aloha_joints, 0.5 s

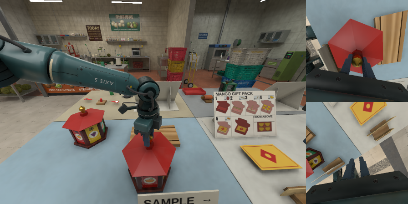R joints 28 131 -18 119 -51 86 34, 270 -423 317, 0 0 -100, -39 -92 0, 16. L joints 124 11 -115 101 -58 69 141, 395 -3 211, 0 -1 -100, 91 -42 0, 29. Torso joints 373. Base. Camera 120 -5 527, 87 -4 -48, -5 -100 0
[2.161, 0.198, -2.002, 1.754, -1.017, 1.211, 2.469, 0.26, 0.484, 2.293, -0.305, 2.079, -0.883, 1.503, 0.592, 0.14, 0.373, 0.000, 0.000, 0.000]

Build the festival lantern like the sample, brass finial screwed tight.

[2.028, 0.237, -1.870, 1.749, -1.145, 1.328, 1.437, 0.00, 0.481, 2.292, -0.305, 2.078, -0.884, 1.503, 0.591, 0.14, 0.373, 0.000, 0.000, 0.000]
